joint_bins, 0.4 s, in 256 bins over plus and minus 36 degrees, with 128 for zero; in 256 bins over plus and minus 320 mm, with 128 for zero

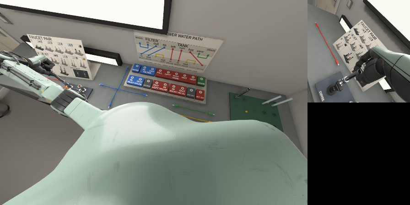R joints -41 62 46 -29 -80 42, 751 474 1092, 5 -4 -100, 100 -6 5, 0, tips 9 45 149, 31 69 150, 8 54 83, -13 51 75. Torso joints 684. Base. Camera 86 -20 1641, 38 -14 -91, -34 -94 0

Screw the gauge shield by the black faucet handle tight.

128 128 128 128 128 128 0 127 127 128 128 129 128 128 128 128 128 128 128 128 128 128 128
